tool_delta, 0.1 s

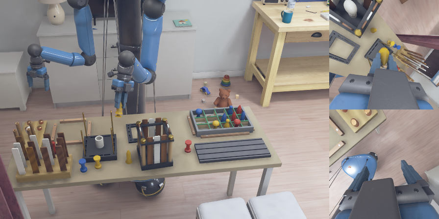R -712 1065 1663, -9 99 -6, -96 -7 28, 94. L -198 939 1307, -15 91 -39, -73 -37 -57, 22. Base. Camera 1226, 1 59 81, 100 -1 0

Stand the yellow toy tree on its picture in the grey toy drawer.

R500500500 L533457488502507498478 B500500500
